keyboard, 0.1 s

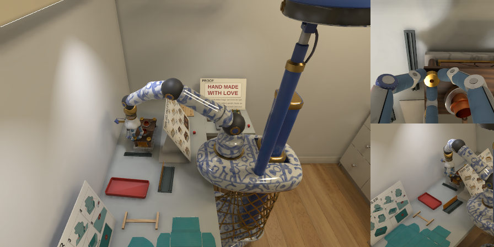R -290 892 990, 0 100 0, 53 0 84, 20, tips 0 -19 146, 15 9 146, -16 8 147. Base. Camera 993, 1 62 78, 100 -1 0

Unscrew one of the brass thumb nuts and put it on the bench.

> q12 x15 middle 1 0 -1
